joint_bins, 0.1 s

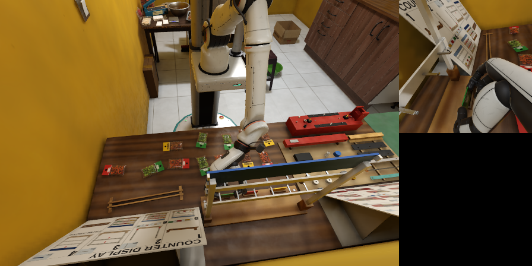R joints -7 45 110 89 -45 44, 736 -61 46, 71 5 -70, -6 -99 -13, 28, tips 23 32 156, 23 100 156, 9 62 97, -14 58 86, -31 57 78. Torso joints 573. Base. Camera 940 -200 743, -60 9 -79, 13 99 1

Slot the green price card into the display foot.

129 128 128 126 129 129 47 128 128 128 128 128 128 128 128 128 128 128 128 128 128 128 128 128 128 128
